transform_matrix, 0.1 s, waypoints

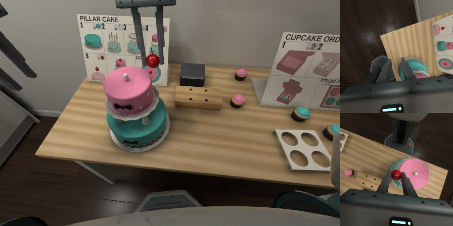R 485 12 299, -34 -2 -94, -4 100 -1, 35. L 434 331 299, 0 0 -100, 94 -34 0, 34. Camera 128 -4 540, 58 -5 -81, -8 -100 0
right matrix: -0.938 -0.043 -0.344 0.485 -0.037 0.999 -0.024 0.012 0.344 -0.010 -0.939 0.299; gripper: 0.035
left matrix: 0.340 0.941 0.003 0.434 0.941 -0.340 -0.002 0.331 -0.001 0.003 -1.000 0.299; gripper: 0.034

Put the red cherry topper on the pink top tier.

right matrix: -0.939 0.002 -0.344 0.465 0.002 1.000 -0.001 0.091 0.344 -0.002 -0.939 0.311; gripper: 0.026
left matrix: 0.347 0.938 0.005 0.434 0.938 -0.347 -0.003 0.330 -0.001 0.005 -1.000 0.299
